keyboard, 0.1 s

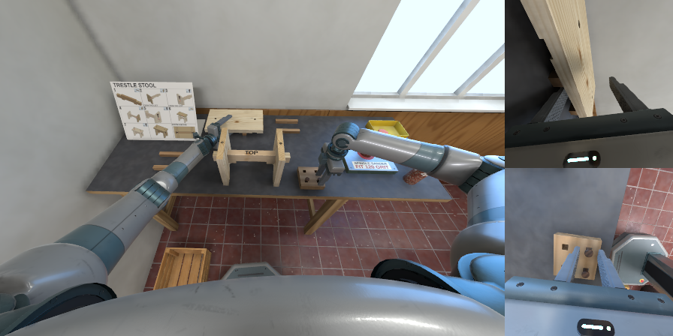R 305 644 406, 0 100 0, -3 0 -100, 40. L -129 640 770, 46 17 87, 0 -98 19, 90. Base. Head -4 54. Camera 701, 0 81 58, 100 0 0

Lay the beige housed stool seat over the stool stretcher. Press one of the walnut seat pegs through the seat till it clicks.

L> d1 w1
